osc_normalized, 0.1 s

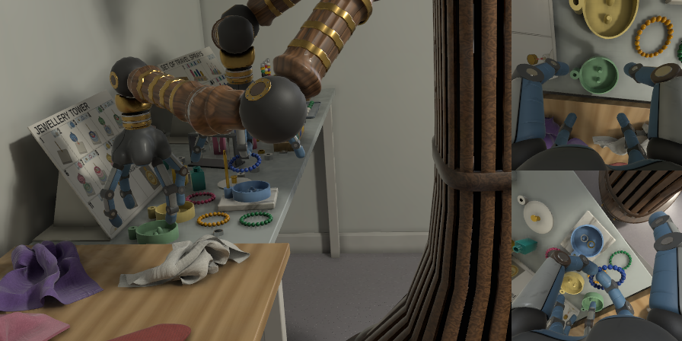R 426 75 133, 2 -11 -99, -1 99 -11, 1, tips 0 -10 162, 122 0 174, 0 11 163, -122 0 174. L 620 252 77, 0 1 -100, -66 -75 -1, 137, tips 0 78 179, 78 0 179, 0 -78 179, -78 0 179. Base. Camera 174 1620 566, 14 -95 -29, -99 -12 -9

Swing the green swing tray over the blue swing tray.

[-0.005, -0.119, 0.035, -0.026, 0.003, -0.106, 1.00, 0.000, 0.000, 0.000, 0.000, 0.000, 0.000, 0.000, 0.000, 0.000, 0.000, 0.000, 0.000, -0.006, -0.029, -0.031, 0.002, -0.004, -0.043, -0.41, 0.000, 0.000, 0.000, 0.000, 0.000, 0.000, 0.000, 0.000, 0.000, 0.000, 0.000, 0.000, 0.000, 0.000, 0.000]
